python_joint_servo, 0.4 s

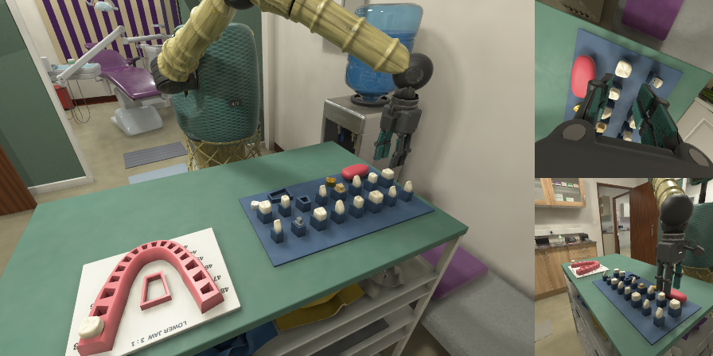R joints 127 -17 36 67 -22 -63 135, 798 253 119, 0 -1 -100, 100 2 0, 43. Torso joints 604. Base. Camera 1250 -351 478, -76 36 -54, 44 90 -2
arm.servo_j([2.215, -0.292, 0.632, 1.173, -0.389, -1.092, 2.354])
arm.gripper.move(0.043)
torso.move(0.604)
base.move(0.000, 0.000, 0.000)

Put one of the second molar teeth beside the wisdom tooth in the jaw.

arm.servo_j([2.137, -0.321, 0.701, 1.108, -0.485, -1.109, 2.513])
